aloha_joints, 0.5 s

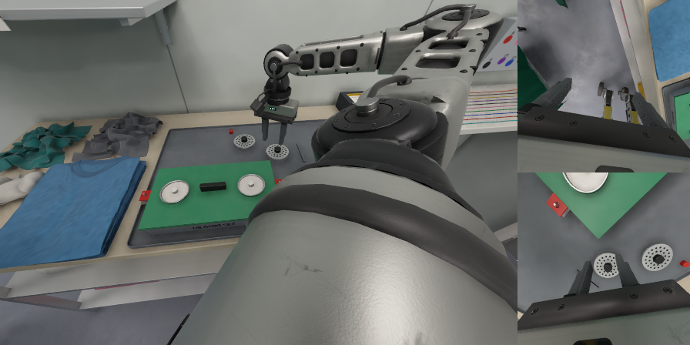R joints 65 107 -75 114 -84 79 -90, 269 -487 118, -1 4 -100, 99 11 0, 42. L joints 105 46 -90 85 -80 101 -140, 492 254 256, 0 0 -100, 0 -100 0, 110. Torso joints 415. Base. Head -60 48. Camera 79 -68 466, 34 -58 -74, -87 -50 0
[1.830, 0.801, -1.575, 1.489, -1.403, 1.766, -2.436, 1.00, 1.127, 1.876, -1.310, 1.990, -1.473, 1.371, -1.562, 0.38, 0.415, 0.000, 0.000, 0.000, -1.047, 0.836]

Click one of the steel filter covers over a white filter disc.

[1.831, 0.801, -1.574, 1.488, -1.403, 1.767, -2.436, 1.00, 1.105, 1.832, -1.415, 1.799, -1.520, 1.255, -1.712, 0.38, 0.414, 0.000, 0.000, 0.000, -1.047, 0.836]
